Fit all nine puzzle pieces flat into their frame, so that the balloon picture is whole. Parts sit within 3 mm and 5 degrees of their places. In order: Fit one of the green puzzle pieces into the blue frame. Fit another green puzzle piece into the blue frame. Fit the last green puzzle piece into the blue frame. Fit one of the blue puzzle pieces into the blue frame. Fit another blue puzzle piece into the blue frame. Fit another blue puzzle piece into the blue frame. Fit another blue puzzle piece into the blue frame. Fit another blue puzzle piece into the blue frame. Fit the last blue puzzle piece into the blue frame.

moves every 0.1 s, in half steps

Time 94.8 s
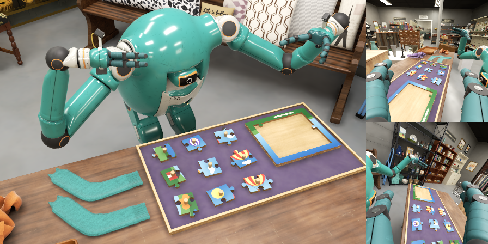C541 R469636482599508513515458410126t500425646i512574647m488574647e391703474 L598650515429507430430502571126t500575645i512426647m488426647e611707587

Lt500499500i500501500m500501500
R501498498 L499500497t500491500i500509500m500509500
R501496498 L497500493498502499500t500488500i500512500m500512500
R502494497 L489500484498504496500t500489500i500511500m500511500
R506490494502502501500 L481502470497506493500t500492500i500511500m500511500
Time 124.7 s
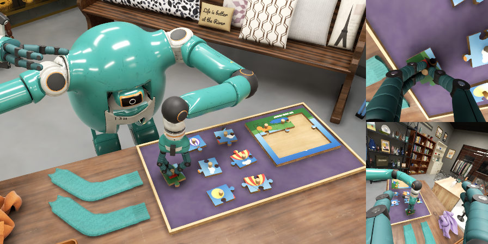C541 R421609439598513487493464407126t500425646i512574647m488574647e326666452 L491708437495600499599505490003t500510645i512491647m488489647e546664488

L509452508471504487500i500503499
L526450520462512481500
L543456532460520476500
L568468545469528471500
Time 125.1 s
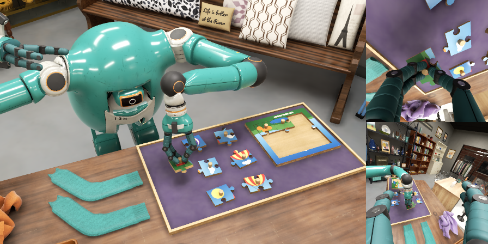C541 R421609439598513487493464407126t500425646i512574647m488574647e326666452 L499696441509595470597485481002t500510645i512492647m488489647e554657495

L589482556485536469500
L609492565503542468500e565478596
L619498567518544469500m500504498e558476602
L623500568525544472500t500496498m500505498e550480607
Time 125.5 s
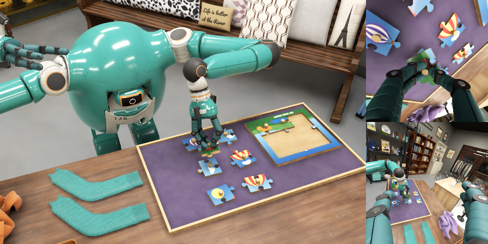C541 R421609439598513487493464407126t500425646i512574647m488574647e326666452 L523695455521593469581466452002t500510645i512492647m488490647e568653515

L624502571527546473500t500495498i500503499e541484611
L624500571529546473500e533482615
L625500569531546474500e521478612
L625500569532546477500
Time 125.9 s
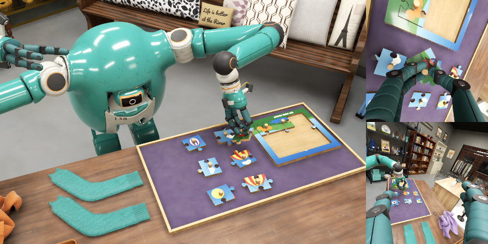C541 R421609439598513487493464407126t500425646i512574647m488574647e326666452 L550695471530593480552467421002t500510645i512492647m488490647e575649540

L625500569532548477500
L624502571533548479500
L624500571534546482500
L625500569534546486500
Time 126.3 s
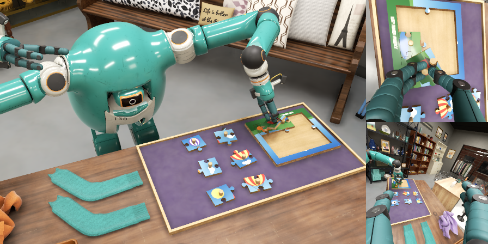C541 R421609439598513487493464407126t500425646i512574647m488574647e326666452 L577695486537592491518484403002t500510645i512492647m488490647e575645561

L619502567534546493500
L607508559530544511500
L594514549527538529500
L572520535519528541500
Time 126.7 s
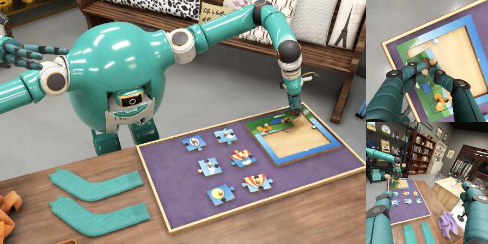C541 R421609439598513487493464407126t500425646i512574647m488574647e326666452 L599697498523597501489504401002t500510645i512492647m488490647e572642571

L549524523513520545500
L526526511507512534500
L511524505503504519500
L502518501500502509500
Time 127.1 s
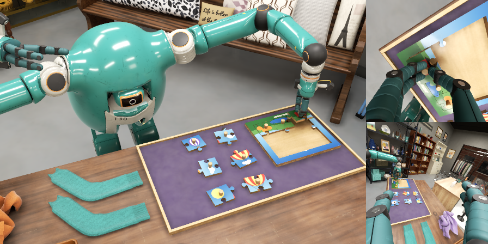C541 R421609439598513487493464407126t500425646i512574647m488574647e326666452 L603702501502600505481505402002t500510645i512492647m488490647e574645567

L500514500
L500508500
hold
hold
L500500500
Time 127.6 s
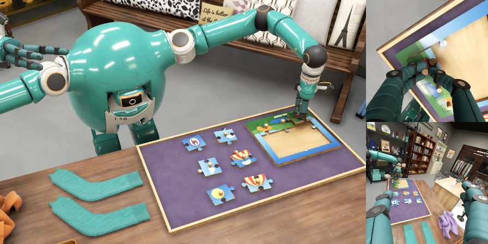C541 R421609439598513487493464407126t500425646i512574647m488574647e326666452 L603704501501600505480505402002t500510645i512492647m488490647e574645567

L500504500
L500508500
L500510500
L500510500
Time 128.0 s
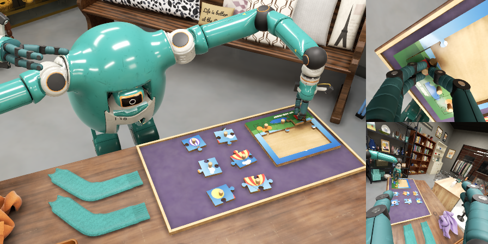C541 R421609439598513487493464407126t500425646i512574647m488574647e326666452 L603705501501600505480505402002t500510645i512492647m488490647e574645567

L500510500
L500510500
L500510500
L500510500
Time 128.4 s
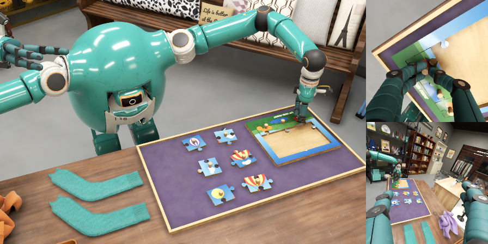C541 R421609439598513487493464407126t500425646i512574647m488574647e326666452 L603707501501600505480505402002t500510645i512492647m488490647e574646567

L500504500
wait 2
Lt500497499i500502499m500503499
Lt500499500i500501500m500501500
Lt500501500i500499500m500499500
Lt500502500i500498500m500498500
L500500500t500503500i500496500m500496500
Lt500504500i500495500m500495500
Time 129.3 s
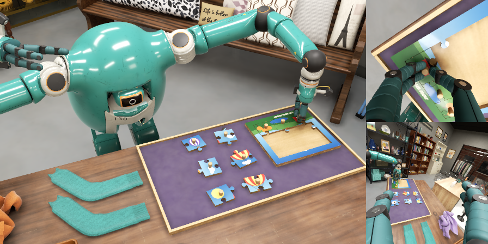C541 R421609439598513487493464407126t500425646i512574647m488574647e326666452 L603708501501600505480505402007t500513646i512489647m488487647e574646567

Lt500510500i500487500m500489500
Li500489500m500492500
Li500493500m500495500
hold
L500498500
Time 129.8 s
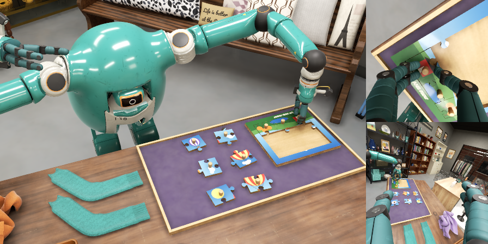C541 R421609439598513487493464407126t500425646i512574647m488574647e326666452 L603708501501600505480505402026t500522646i512479647m488479647e574646567

L500492500501498498500
L498482499500498496500
L486472496498500484500
L468464493496502470500
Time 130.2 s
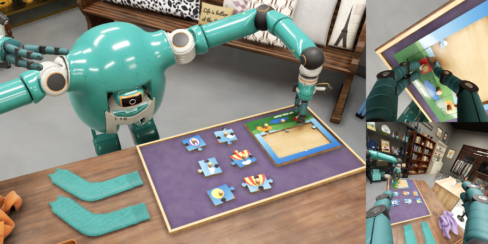C541 R421609439598513487493464407126t500425646i512574647m488574647e326666452 L602704501506600504481506402026t500522646i512479647m488479647e574645568

L435460483494504458500
L402464471490506457500
L379474463487508464500
L369486461487508479500
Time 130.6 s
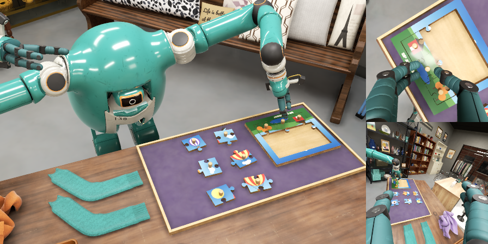C541 R421609439598513487493464407126t500425646i512574647m488574647e326666452 L584697495536593497478505403026t500522646i512479647m488479647e572642571

L367494460491508496500e516510444
L368500458495510511500
L369504456503510528500
L372514458511508540500
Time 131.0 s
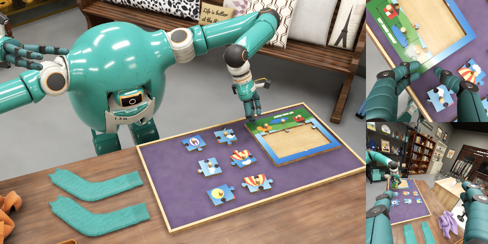C541 R421609439598513487493464407126t500425646i512574647m488574647e326666452 L555696486530595491472499404026t500522646i512479647m488479647e575645556

L392518462517506540500
L413522469521506537500
L447524481517504527500
L475524492511502516500
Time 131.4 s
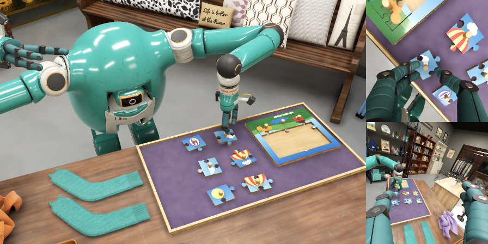C541 R421609439598513487493464407126t500425646i512574647m488574647e326666452 L536701480505600502468504406026t500522646i512479647m488479647e576651539

L493518497505500509500
L498512499
hold
hold
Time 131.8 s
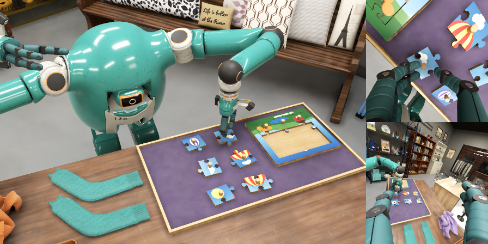C541 R421609439598513487493464407126t500425646i512574647m488574647e326666452 L535704479502600505467505406026t500522646i512479647m488479647e576652538

hold
L500508504t500495500i500505500m500505500
L500516511
L499522508t500495500i500505500m500505500
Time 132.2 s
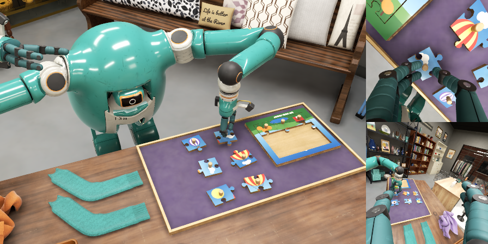C541 R421609439598513487493464407126t500425646i512574647m488574647e326666452 L535706481502600505467505406018t500518646i512483647m488483647e576652539

L498524504t500495500i500506500m500506500
L500520500t500495500i500505500m500505500
L500512500t500495500i500506500m500506500
Lt500495500i500506500m500506500
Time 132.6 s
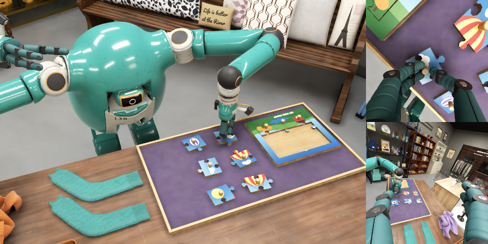C541 R421609439598513487493464407126t500425646i512574647m488574647e326666452 L535709481502600505467505406007t500513646i512489647m488489647e576654539

Lt500495500i500506500m500506500
Lt500499500i500501500m500506500
Lt500497498i500503498m500502498
Lt500495498i500504498m500503498
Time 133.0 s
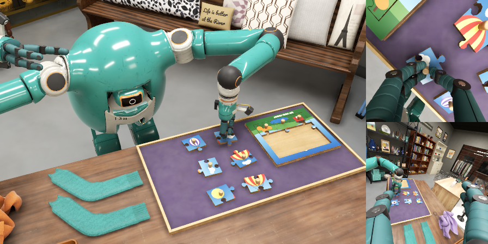C541 R421609439598513487493464407126t500425646i512574647m488574647e326666452 L535709481502600505467505406003t500512646i512491647m488491647e576654539

Lt500495498i500503498m500501498
L500490500i500503499m500503499
L503478499499500497500
L511464500491500490500m500504499
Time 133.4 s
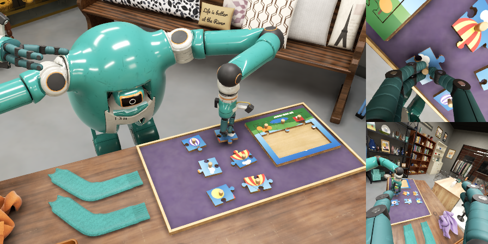C541 R421609439598513487493464407126t500425646i512574647m488574647e326666452 L535707481502600504467505406003t500511646i512491647m488491647e576653539

L526454505485500480500i500504499e497470523
L561450509480498470500e499466548
L596454511480494461500e500468565
L621468513484492461500
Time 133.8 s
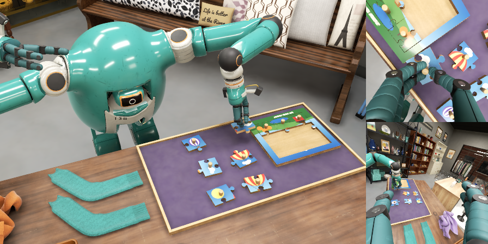C541 R421609439598513487493464407126t500425646i512574647m488574647e326666452 L552696482527596490470498405002t500511646i512491647m488491647e576647549

L634480512492492468500t500495498
L640492513500492480500m500504498
L645498513506492492500i500504498
L643508512512492512500
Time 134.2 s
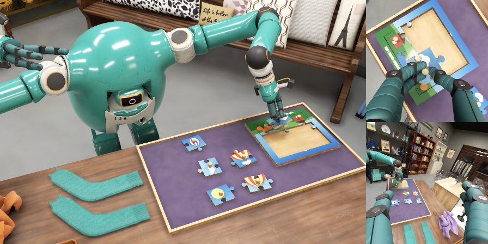C541 R421609439598513487493464407126t500425646i512574647m488574647e326666452 L582695485537593494476503403002t500511646i512492647m488491647e575644561

L639514510514492528500
L621520509512494538500
L596522505511496540500
L569524502509498534500
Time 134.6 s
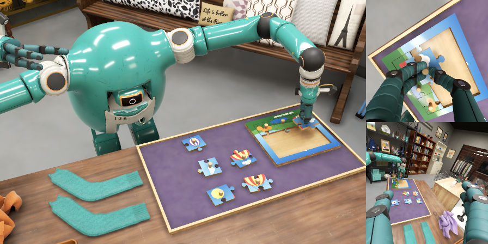C541 R421609439598513487493464407126t500425646i512574647m488574647e326666452 L604698487514599503479506402002t500511646i512492646m488491647e576648557

L537526501505498524500
L515524500501500513500
L504518500500500504500e499502497
L500512500e499498502
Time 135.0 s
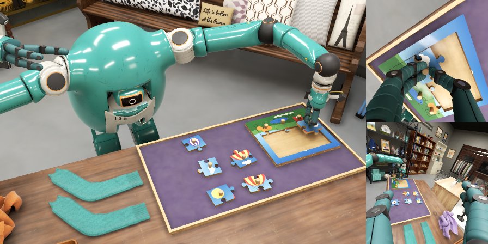C541 R421609439598513487493464407126t500425646i512574647m488574647e326666452 L608704487501600505479505402002t500511646i512492646m488491647e577651552

Le500498500
hold
hold
hold
L500502500
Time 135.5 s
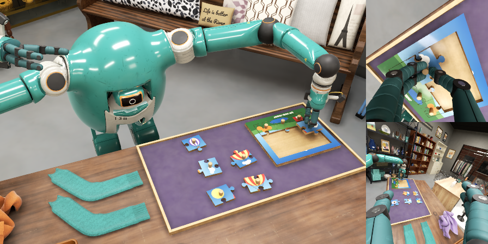C541 R421609439598513487493464407126t500425646i512574647m488574647e326666452 L608704487501600505479505402002t500511646i512492646m488491647e577651552

L497506501
L497510501
L500512500500502500500
L500510500
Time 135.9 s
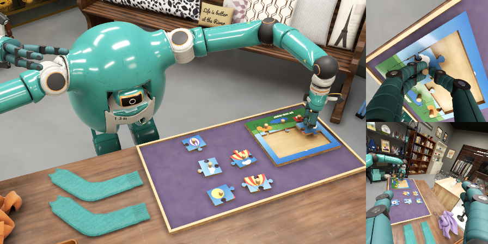C541 R421609439598513487493464407126t500425646i512574647m488574647e326666452 L608705487502600505479505402002t500511646i512492646m488491647e577651552

L500510500
L500510500
L500510500
L500508500
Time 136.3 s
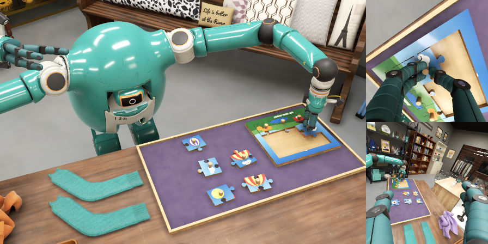C541 R421609439598513487493464407126t500425646i512574647m488574647e326666452 L608708487502600505478505403002t500511646i512492646m488491647e577651552

L500502500
L500498500
hold
hold
hold
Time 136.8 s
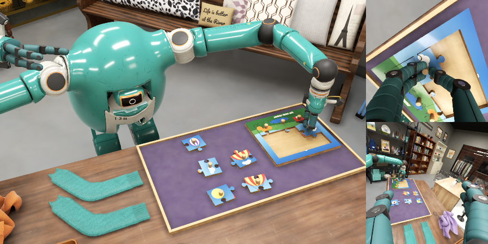C541 R421609439598513487493464407126t500425646i512574647m488574647e326666452 L608708487502600505478505403002t500510645i512492646m488491647e577651552

Lt500497499i500502499m500502499
Lt500499500i500501500m500501500
Lt500502500i500498500m500498500
Lt500503500i500497500m500497500
Lt500504500i500496500m500496500
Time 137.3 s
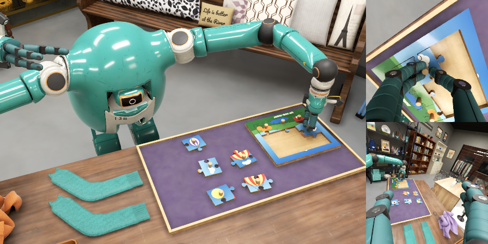C541 R421609439598513487493464407126t500425646i512574647m488574647e326666452 L608708487502600505478505403006t500512646i512490647m488489647e577651552

Lt500508500i500491500m500491500
Lt500508500i500490500m500490500
hold
Lm500496500
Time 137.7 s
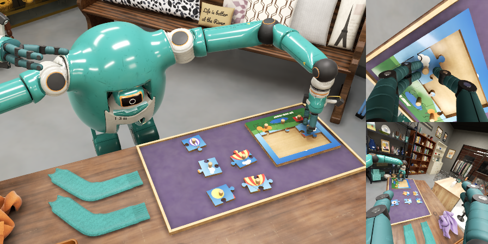C541 R421609439598513487493464407126t500425646i512574647m488574647e326666452 L608708487502600505478505403021t500520646i512482647m488481647e577651552

Lt500502500
L500496500
L500488500
L495476496498502490500
